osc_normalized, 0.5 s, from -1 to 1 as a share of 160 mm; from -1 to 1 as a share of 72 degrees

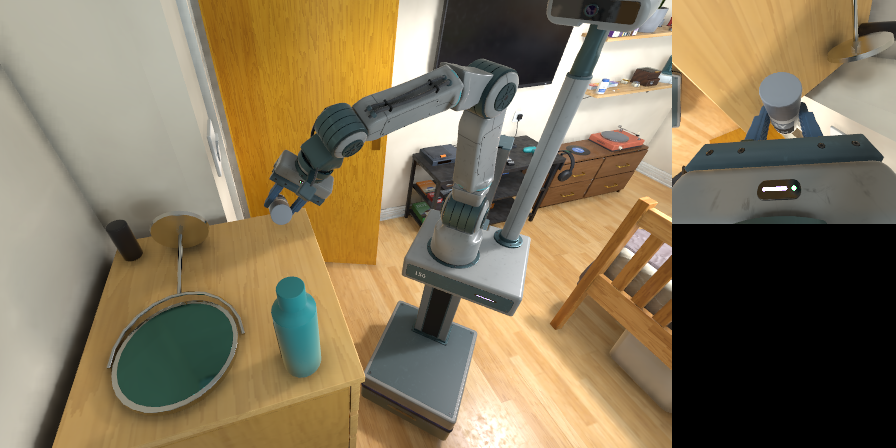R 486 -329 73, 15 -58 -80, 40 -70 59, 40. Camera 902 44 481, -66 -38 -64, -48 88 -2

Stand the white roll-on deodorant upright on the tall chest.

[-0.004, -0.051, 0.057, 0.043, -0.332, -0.288, 0.45]
